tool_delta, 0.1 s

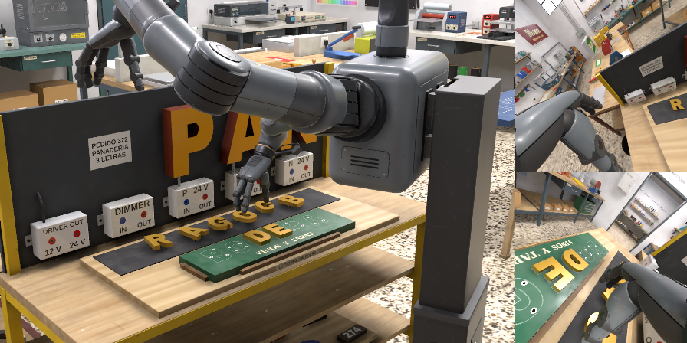R -14 696 1855, -3 100 -3, -66 -4 -75, 92, tips 17 -8 123, 29 101 125, 6 101 125, -13 40 66. L -288 252 1368, 0 100 0, 88 0 -48, 96, tips 17 13 122, 29 -106 123, 6 -107 125, -18 -107 121. Camera 793, 0 31 95, 100 1 0

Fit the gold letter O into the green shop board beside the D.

R490498499501499538499t500500500i500499500m500499501r500500500 L500500500
